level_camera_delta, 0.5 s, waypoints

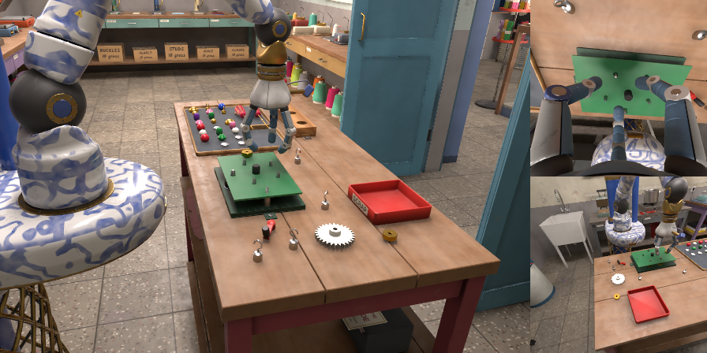R 16 348 894, -1 100 1, -18 0 -98, 55, tips 0 -35 147, 30 18 147, -31 18 147. Base. Camera 1300, 1 44 90, 100 -2 0

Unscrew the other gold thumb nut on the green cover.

R447500556499589500501t500500500i500500500m500500500 B500500500
